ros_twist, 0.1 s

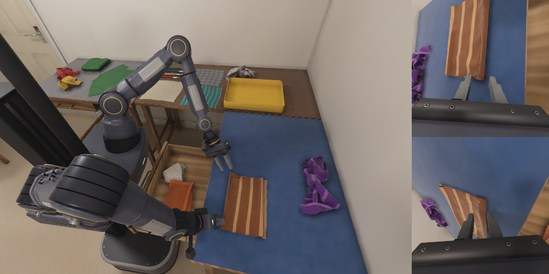R 522 -131 846, 55 38 -74, -82 7 -57, 25. L 536 113 853, 48 -43 -76, -82 8 -56, 35. Base. Camera 550 -405 1589, -13 68 -72, 99 14 -5

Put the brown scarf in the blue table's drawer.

right_twist: {linear: {x: -0.056, y: 0.034, z: 0.031}, angular: {x: -0.43, y: 0.10, z: -0.29}}
right_gripper: {position: 0.040}
left_twist: {linear: {x: -0.057, y: -0.031, z: 0.026}, angular: {x: 0.42, y: 0.00, z: 0.29}}
left_gripper: {position: 0.044}
cmd_vel: {linear: {x: 0.000, y: 0.000}, angular: {z: 0.00}}
